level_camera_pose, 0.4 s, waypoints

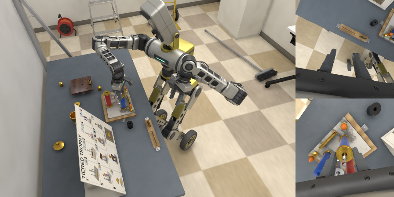R -195 963 937, 0 100 0, -24 0 -97, 39. L 104 813 748, -26 95 -14, -48 0 88, 42. Base. Camera 1106, -3 73 68, 100 4 0
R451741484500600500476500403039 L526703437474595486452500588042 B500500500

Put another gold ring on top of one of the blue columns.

R451741484500600500476500403050
